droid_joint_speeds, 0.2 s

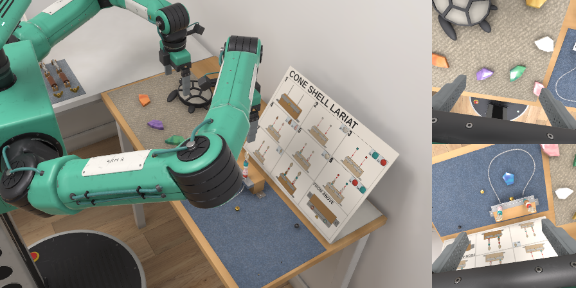R joints 123 40 -110 101 -66 87 55, 570 -197 257, 1 0 -100, -2 100 0, 110. L joints 98 35 -84 111 -81 97 -98, 516 111 197, 1 0 -100, 10 -100 0, 110. Torso joints 552. Base. Camera 147 -953 1025, 31 65 -70, 91 -42 1

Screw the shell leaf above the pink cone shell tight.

done
